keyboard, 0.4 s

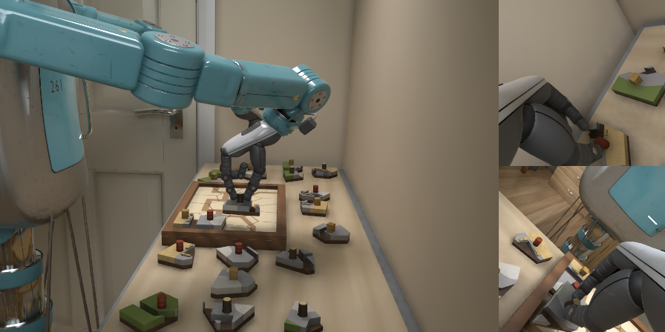R -11 274 893, -4 100 1, -100 -4 2, 2, tips 16 34 124, 16 58 126, 7 44 69. L 24 307 1430, 0 100 0, -46 0 -89, 11, tips 15 -29 125, 15 -66 125, 6 -44 74. Base. Camera 377, 0 24 97, 100 -2 0

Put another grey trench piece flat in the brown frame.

R> a1 f12 w1 q1 x2 thumb -1 -1 0
